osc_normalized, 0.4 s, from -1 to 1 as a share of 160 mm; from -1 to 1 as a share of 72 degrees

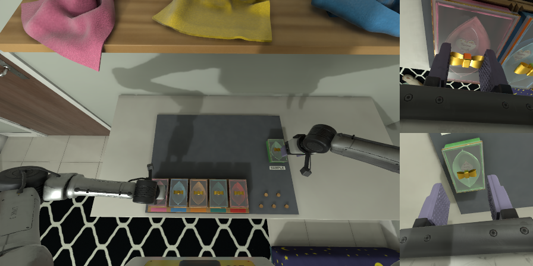R 386 -393 165, 0 0 -100, 1 100 0, 54. L 222 191 69, 0 0 -100, -1 -100 0, 41. Base. Head 0 69. Camera 216 1 824, 36 0 -93, 0 -100 0

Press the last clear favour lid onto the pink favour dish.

[0.000, 0.000, 0.000, 0.000, 0.000, 0.000, -0.15, -0.002, -0.001, 0.109, 0.000, 0.000, 0.000, 0.24, 0.000, 0.000, 0.000, 0.000, 0.000]
